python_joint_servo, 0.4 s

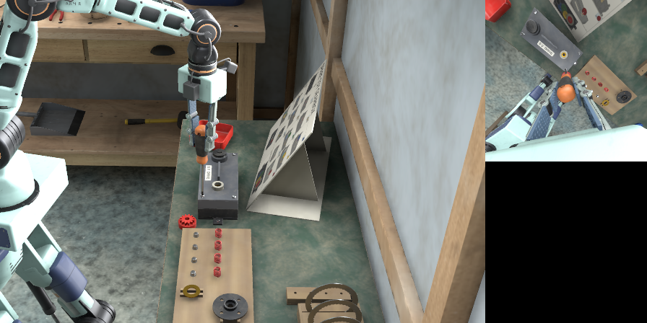R joints -8 17 21 98 -6 67 -37, 446 197 239, -1 0 -100, 93 -37 -1, 32. Torso joints 367. Base. Camera 799 -1054 1051, -16 81 -56, 98 22 3
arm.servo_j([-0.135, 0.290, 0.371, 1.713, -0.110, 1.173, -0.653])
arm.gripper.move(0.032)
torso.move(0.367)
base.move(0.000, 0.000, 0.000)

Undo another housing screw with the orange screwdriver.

arm.servo_j([-0.019, 0.311, 0.521, 1.716, -0.170, 1.166, -1.574])
arm.gripper.move(0.000)
